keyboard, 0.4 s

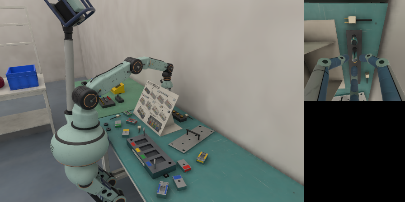R 112 643 1578, 0 100 -1, 100 0 -3, 30, tips 0 -23 146, 19 11 146, -20 12 146. Base. Camera 765, -1 39 92, 100 2 0

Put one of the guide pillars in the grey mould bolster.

> f23
